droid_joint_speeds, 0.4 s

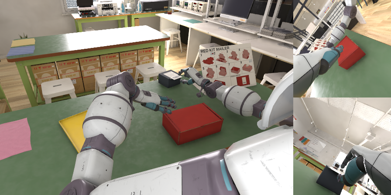R joints 55 23 -21 61 19 11 11, 1004 -302 92, 86 12 -50, 49 6 87, 12, tips 22 35 153, 23 81 154, 9 54 93. L joints 63 38 -40 98 83 -72 -64, 707 111 119, 22 -11 -97, 10 99 -9, 35, tips 73 -128 91, 38 -177 119, 6 -189 126. Torso joints 466. Base. Camera 54 486 685, 75 -41 -53, -48 -88 -1

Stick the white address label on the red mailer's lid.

[0.20, -0.08, -0.12, -0.40, -0.03, 0.26, 0.06, 0.90, 0.000, 0.000, 0.000, 0.000, 0.000, 0.000, 0.000, 0.000, 0.000, 0.00, 0.00, 0.00, 0.01, 0.00, 0.00, 0.01, 0.71, 0.000, 0.000, 0.000, 0.000, 0.000, 0.000, 0.000, 0.000, 0.000, 0.000, 0.000, 0.000, 0.000]
